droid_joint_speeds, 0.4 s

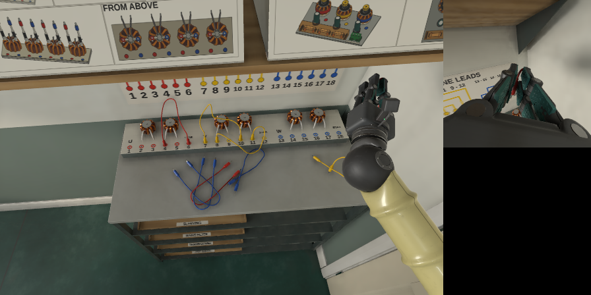R joints 126 75 75 114 30 50 93, 819 -478 508, 99 -15 -2, -14 -91 -38, 10. Torso joints 592. Base. Camera 302 -233 965, 53 13 -84, 20 -98 -3

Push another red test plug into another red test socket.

[0.03, -0.01, 0.01, -0.02, 0.04, 0.00, -0.03, 0.94, 0.000, 0.000, 0.000, 0.000]
